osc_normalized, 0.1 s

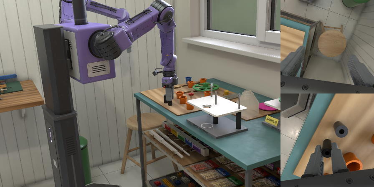R 473 -93 52, 0 0 -100, 83 55 0, 21. L 454 355 266, 0 0 -100, 0 100 0, 94. Base. Camera -528 -1541 634, 47 83 -30, 86 -51 -7

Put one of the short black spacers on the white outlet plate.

[0.004, -0.057, 0.087, 0.000, 0.000, 0.000, 1.00, 0.000, 0.000, 0.000, 0.000, 0.000, 0.000, -1.00, 0.000, 0.000, 0.000]
